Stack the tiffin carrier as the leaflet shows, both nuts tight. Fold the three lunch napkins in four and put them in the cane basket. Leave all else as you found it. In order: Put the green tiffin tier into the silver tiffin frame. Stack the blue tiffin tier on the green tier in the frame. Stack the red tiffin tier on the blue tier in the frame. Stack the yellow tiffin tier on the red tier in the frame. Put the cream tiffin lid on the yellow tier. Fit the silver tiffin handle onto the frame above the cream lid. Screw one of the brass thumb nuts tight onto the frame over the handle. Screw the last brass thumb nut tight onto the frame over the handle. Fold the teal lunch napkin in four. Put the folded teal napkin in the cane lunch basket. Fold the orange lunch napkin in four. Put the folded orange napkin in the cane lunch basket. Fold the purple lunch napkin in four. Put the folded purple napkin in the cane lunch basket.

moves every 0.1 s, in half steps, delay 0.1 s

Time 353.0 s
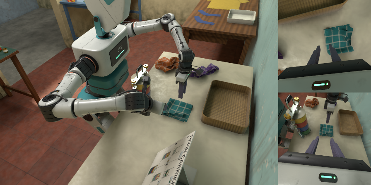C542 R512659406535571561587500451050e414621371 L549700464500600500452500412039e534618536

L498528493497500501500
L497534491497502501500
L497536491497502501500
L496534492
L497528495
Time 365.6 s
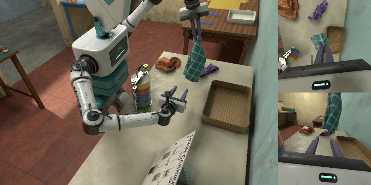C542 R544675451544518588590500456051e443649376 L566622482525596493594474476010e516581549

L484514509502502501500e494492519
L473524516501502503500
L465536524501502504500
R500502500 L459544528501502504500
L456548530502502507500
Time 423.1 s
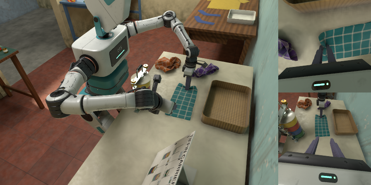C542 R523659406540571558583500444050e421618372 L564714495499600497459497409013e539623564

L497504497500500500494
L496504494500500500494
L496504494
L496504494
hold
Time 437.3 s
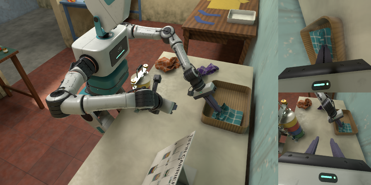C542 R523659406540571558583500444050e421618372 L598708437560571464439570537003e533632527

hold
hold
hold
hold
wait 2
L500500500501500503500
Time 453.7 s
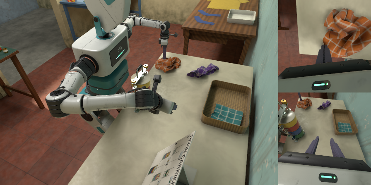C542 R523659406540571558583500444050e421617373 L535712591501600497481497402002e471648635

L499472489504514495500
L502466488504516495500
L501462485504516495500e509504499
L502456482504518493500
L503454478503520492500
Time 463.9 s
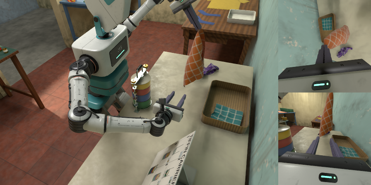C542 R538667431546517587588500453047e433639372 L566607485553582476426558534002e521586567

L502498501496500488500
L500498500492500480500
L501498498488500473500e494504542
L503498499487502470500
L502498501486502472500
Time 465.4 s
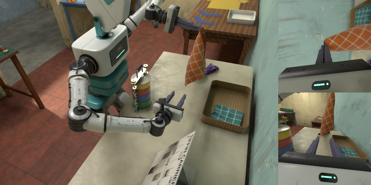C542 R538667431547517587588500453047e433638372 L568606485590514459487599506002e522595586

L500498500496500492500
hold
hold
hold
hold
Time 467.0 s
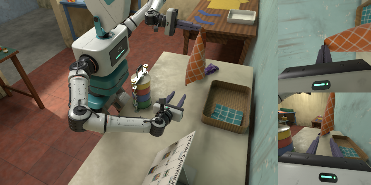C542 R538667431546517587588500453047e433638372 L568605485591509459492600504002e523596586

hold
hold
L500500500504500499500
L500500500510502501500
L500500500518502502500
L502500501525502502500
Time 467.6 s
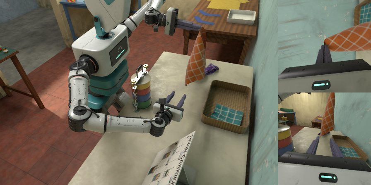C542 R538667431546517587588500453047e433638372 L568605485590513459492599512002e522595586

L502500501530504504500
L502500501532504504500
L502500501534504505500e483476494
L502500501534504505500
L502498501534504505500
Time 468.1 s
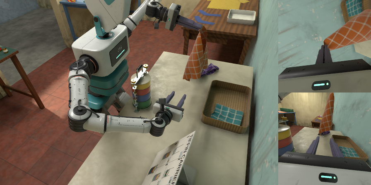C542 R538667431546517587588500453047e433638372 L568605485588529462488590542002e518589585

L504500501535504503500
L504500501537504504500
L502500501537504504500
L502500501535502503500
L504500501535502503500
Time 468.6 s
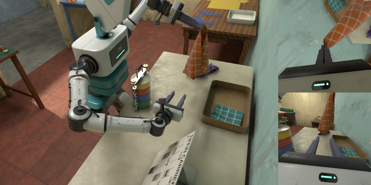C542 R538667431546517587588500453047e433638372 L569605485585544472487570570002e516584579

L504500501534504505500
L501500503534504505500e487480470
L501500503535504503500
L502498501535504503500
L504500501535504503500
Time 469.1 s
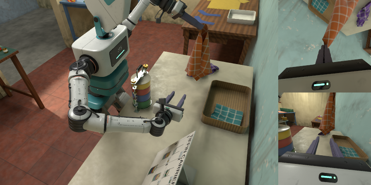C542 R538667431547517587588500453047e433638372 L570605485582556487487539591002e513579569

L504502501535504503500
L502500501535502503500
L502500501534502505500
L502500501532504504500
L504500501527504503500
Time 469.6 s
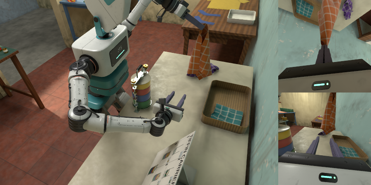C542 R538667431547517587588500453047e433638372 L570605486579561502489510599002e512577558

L502498501518502502500
L500500500513500500500
L500500500506500500500
hold
hold
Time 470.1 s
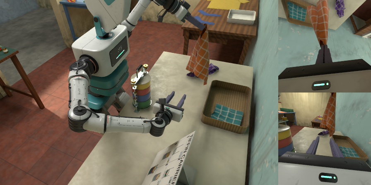C542 R538667431546517587588500453047e433638372 L571605486579561508490500600002e511577554

hold
L500500500
hold
hold
hold
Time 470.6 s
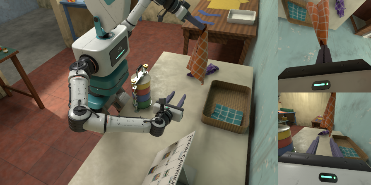C542 R538667431546517587588500453047e433638372 L571605486579561508490500600002e511577554

hold
hold
hold
hold
hold
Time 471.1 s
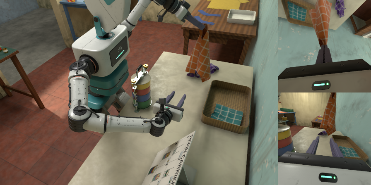C542 R538667431546517587588500453047e433638372 L571605486579561508490500600002e511577554

hold
hold
hold
hold
hold
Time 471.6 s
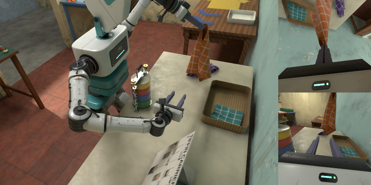C542 R538667431546517587588500453047e433638372 L571605486579561508490500600002e511577554

hold
hold
hold
hold
hold
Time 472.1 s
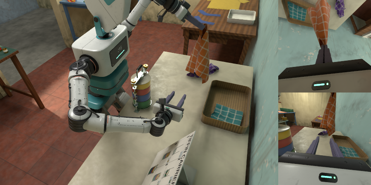C542 R538667431546517587588500453047e433638372 L571605486579561508490500600002e511577554

hold
hold
hold
hold
hold
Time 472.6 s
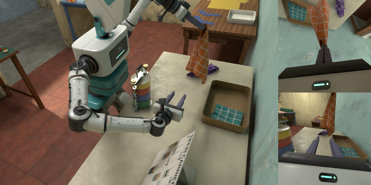C542 R538667431546517587588500453047e433638372 L571605486579561508490500600002e511577554

hold
hold
hold
hold
hold
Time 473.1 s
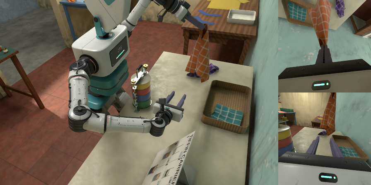C542 R538667431546517587588500453047e433638372 L571605486579561508490500600002e511577554

hold
hold
hold
R501498504 L500498500500504500500
R502496507500500500497 L502496501500506500500e496496511
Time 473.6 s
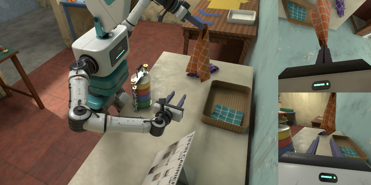C542 R538667431547517587588500453047e433638372 L571605486579561507491500600002e511577555

R504494514 L502492501500510500500
R505494516 L501490498500516500500
R508492521503498499500 L503488499500520500500
R509490524505498497500 L503486499500522500500
R511490525505498497500 L503486499500522500500
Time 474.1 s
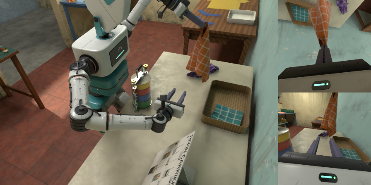C542 R540665436546515588589500454044e436638372 L571602486579561495507500600002e512577562

R511492525505498497500 L503486499500522500500
R511492525507498498500 L503488499500522500500
R513490525507498498497 L503488499500522500500
R513492525508498496500 L503486499500524500500
R513492525510496495500 L503486499500524500500
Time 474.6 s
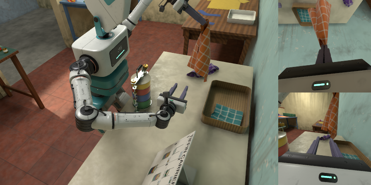C542 R543662443544509589590501456044e440640374 L572598485576561478528500596002e514581571

R515492524512496496500 L503486499500522500500
R515494524509496497500 L503486499500522500500e503508524
R515494524510496495500 L503486499500522500500
R515494526513496494500 L503486499500522500500
R516494527515496494500e528520516 L504486499500524500500
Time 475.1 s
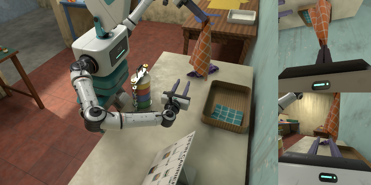C542 R547660450540497592592501460041e447646377 L573595485570561462548500588002e516584578

R519496525515494494497 L504486499500524500500
R519496525515494494500 L502486501500522500500
R520496523515496494500 L503486499500522500500
R520496523515496494500 L501486496500522500500
R519496525517494493500 L503486499500522500500
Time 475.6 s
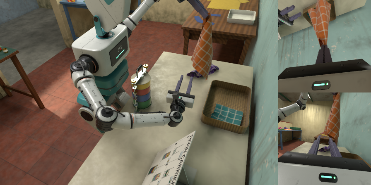C542 R552659457535482592594501465038e457653384 L573591485560561448566500575002e518588582

R521496526517494493500 L504486499500522500500
R522496524517494493500 L503486499500522500500
R518498521517494493500 L501488498500520500500
R517500518515494494497 L501490498500518500500
R513498513509496497497 L503494499500512500500
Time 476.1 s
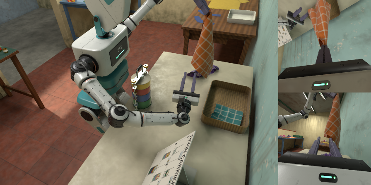C542 R557658464527466590596500471038e467661395 L574587484548561437580500561002e521591582

R508498509507498498500 L502496501500506500500
R503500503503500499497
hold
R500500500500500500500
hold
L500500500500502500500
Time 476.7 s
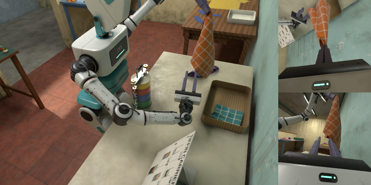C542 R559658465526463589596500472035e469663398 L574587484546561436581500559002e521592582

hold
L500500500
hold
hold
hold
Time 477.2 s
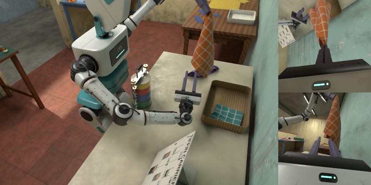C542 R559658465526463589596500472035e469663398 L574587484546561436582500558002e521592582

hold
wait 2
R504498508
R508496520
R513494530
R516490535e516494514
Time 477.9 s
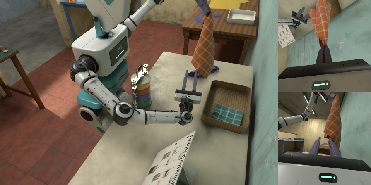C542 R560657469526463589596500472035e471663399 L574587484546562436582500558002e521592582

R515488539e518492515
R515488539500500500497e516494516
R514486540
R515486539
R513484538
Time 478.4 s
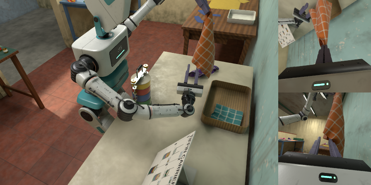C542 R564654479526463589596500473035e476661404 L574587484546562436582500558002e521592582

R511482537500500500495
R511482537
R511482535
R509486530
R508490521
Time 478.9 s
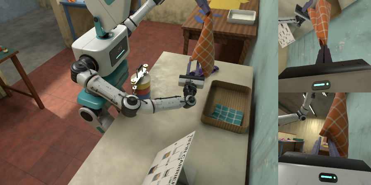C542 R567649489525462589596500473030e479660409 L574587484546562436582500558002e521592582

R504494512
R501498503
hold
R501500498500500500488
R500500500
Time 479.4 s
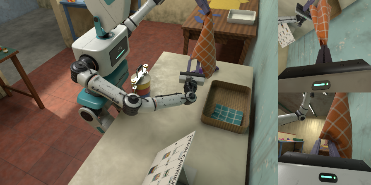C542 R568648491526463589596500473030e480660410 L574587484546562436582500558002e521592582

hold
hold
R500500500500502500482
hold
hold
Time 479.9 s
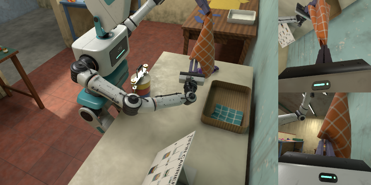C542 R568648491526463589596500472002e479660409 L574587484546562436582500558002e521592582

hold
hold
hold
hold
hold
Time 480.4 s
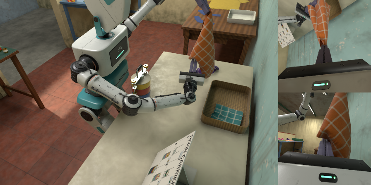C542 R568648491526463589596500472002e479660409 L574587484546562436582500558002e521592582

hold
hold
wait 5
R499500497497500501500 L500500500499498502500
R497500497 L500500500499494504500e494490498
R493500496493500502500 L500502500499490508500
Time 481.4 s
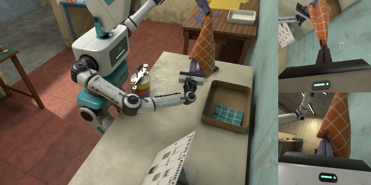C542 R567648491526464590596500472002e479659408 L574587484546562437580502561002e521591582

R489500494491500503500 L499502502500488513500
R486500491488500504500 L501504503499484516500
R485500489485500506500 L501506503497480520500
R484498486484502505500e483460463 L501508503499476523500
R482500484483502507500 L503508505498474525500
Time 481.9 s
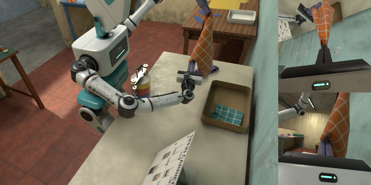C542 R564648488529476593596501471002e475652399 L575588485545569444567515572002e520588577

R482498479481500506500 L503508505497474527500
R482498479481500506500 L503512505497474527500
R484498478480502508500 L503514503498474525500
R485498476480502508500 L503512503498474525500
R483498475481500506500 L503514505497474527500
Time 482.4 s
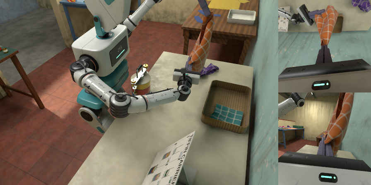C542 R559648482531495595595502469002e469640391 L575591486540579452542531586002e519585569

R484498473481500506500 L503516505497474527500e494492473
R486496472480502508500 L503516503498474525500
R486496472480502508500 L503514503498474525500
R487498470481500506500 L504518506498474525500
R489498471481500506500 L504520506498474525500
